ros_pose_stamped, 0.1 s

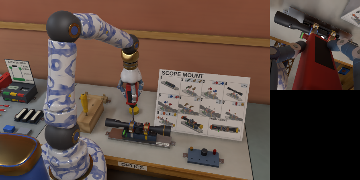R 408 -150 233, -2 0 -100, -12 -99 1, 42, tips 0 -25 146, 26 17 146, -25 17 146. Base. Camera -491 -384 915, 80 19 -57, 22 -98 -3
pose: {position: {x: 0.4075, y: -0.1497, z: 0.2330}, orientation: {x: 0.998, y: -0.062, z: -0.010, w: 0.003}}
gripper: {position: 0.0416}
thumb: {thumb_x: 0.0000, thumb_y: -0.0248, thumb_z: 0.1458}
index: {index_x: 0.0256, index_y: 0.0172, index_z: 0.1456}
middle: {middle_x: -0.0253, middle_y: 0.0174, middle_z: 0.1458}
base: {forward: 0.0000, left: 0.0000, turn_left: 0.000}

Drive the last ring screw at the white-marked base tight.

pose: {position: {x: 0.4074, y: -0.1496, z: 0.2288}, orientation: {x: 0.998, y: -0.067, z: -0.013, w: 0.000}}
gripper: {position: 0.0267}
thumb: {thumb_x: 0.0000, thumb_y: -0.0100, thumb_z: 0.1399}
index: {index_x: -0.0119, index_y: 0.0027, index_z: 0.1245}
middle: {middle_x: 0.0141, middle_y: 0.0047, middle_z: 0.1229}
base: {forward: 0.0002, left: -0.0001, turn_left: 0.000}
